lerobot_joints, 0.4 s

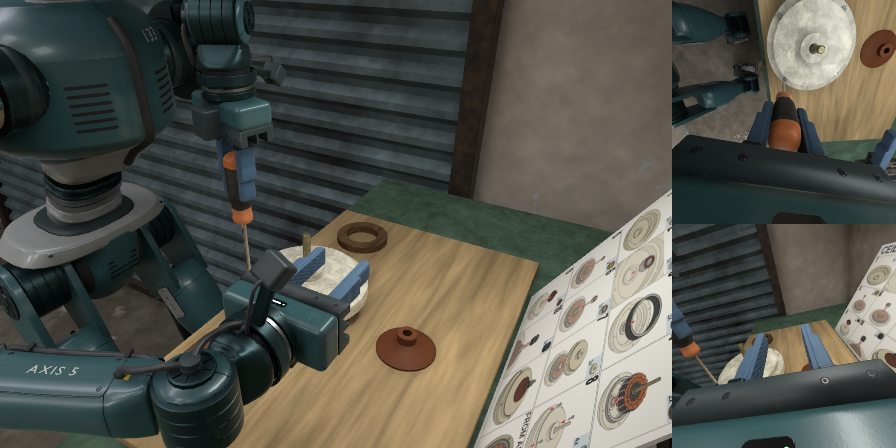R joints 55 39 -56 72 -29 65 -88, 541 -91 1022, -1 100 0, 100 1 0, 44. L joints 146 -1 -128 105 -32 55 139, 349 -24 1044, 1 0 -100, 96 -29 1, 29. Torso joints 383. Base. Camera 759 -464 1318, -44 75 -49, 86 51 0
{"right_j1.pos": 55.3, "right_j2.pos": 38.7, "right_j3.pos": -55.6, "right_j4.pos": 72.4, "right_j5.pos": -29.2, "right_j6.pos": 65.3, "right_j7.pos": -88.3, "right_grip.pos": 40, "left_j1.pos": 146.0, "left_j2.pos": -1.3, "left_j3.pos": -128.2, "left_j4.pos": 105.3, "left_j5.pos": -31.8, "left_j6.pos": 55.3, "left_j7.pos": 139.2, "left_grip.pos": 26, "t1.pos": 383.2, "forward.pos": 0.0, "left.pos": 0.0, "turn_left.pos": 0.0}

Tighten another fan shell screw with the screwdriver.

{"right_j1.pos": 55.3, "right_j2.pos": 38.7, "right_j3.pos": -55.6, "right_j4.pos": 72.4, "right_j5.pos": -29.2, "right_j6.pos": 65.3, "right_j7.pos": -88.3, "right_grip.pos": 40, "left_j1.pos": 144.9, "left_j2.pos": -1.7, "left_j3.pos": -128.6, "left_j4.pos": 105.1, "left_j5.pos": -32.6, "left_j6.pos": 54.6, "left_j7.pos": 138.4, "left_grip.pos": 0, "t1.pos": 383.2, "forward.pos": 0.0, "left.pos": 0.0, "turn_left.pos": 0.0}
